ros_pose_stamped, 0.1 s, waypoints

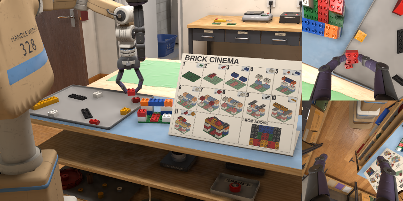R 375 -163 410, 0 0 -100, 0 100 0, 126, tips 0 -74 146, 0 74 147. L 334 474 90, 0 0 -100, -100 -4 0, 24, tips 0 20 145, 0 -21 146. Base. Camera 362 -989 594, 3 93 -36, 100 -6 -5
right_pose: {position: {x: 0.3745, y: -0.1631, z: 0.4102}, orientation: {x: 0.000, y: -1.000, z: 0.001, w: 0.000}}
right_gripper: {position: 0.1261}
right_thumb: {thumb_x: 0.0000, thumb_y: -0.0744, thumb_z: 0.1461}
right_index: {index_x: 0.0000, index_y: 0.0736, index_z: 0.1467}
left_pose: {position: {x: 0.3342, y: 0.4740, z: 0.0902}, orientation: {x: -0.720, y: 0.694, z: 0.000, w: 0.003}}
left_gripper: {position: 0.0245}
left_thumb: {thumb_x: 0.0000, thumb_y: 0.0196, thumb_z: 0.1449}
left_index: {index_x: 0.0000, index_y: -0.0214, index_z: 0.1459}
base: {forward: 0.0000, left: 0.0000, turn_left: 0.000}

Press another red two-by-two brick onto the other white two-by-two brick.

right_pose: {position: {x: 0.3759, y: -0.1636, z: 0.4093}, orientation: {x: 0.000, y: -1.000, z: 0.000, w: 0.000}}
left_pose: {position: {x: 0.3517, y: 0.4546, z: 0.0974}, orientation: {x: -0.708, y: 0.706, z: 0.002, w: 0.000}}
left_gripper: {position: 0.0099}
left_thumb: {thumb_x: 0.0000, thumb_y: -0.0091, thumb_z: 0.1296}
left_index: {index_x: 0.0000, index_y: 0.0219, index_z: 0.1203}
base: {forward: -0.0001, left: 0.0000, turn_left: 0.000}
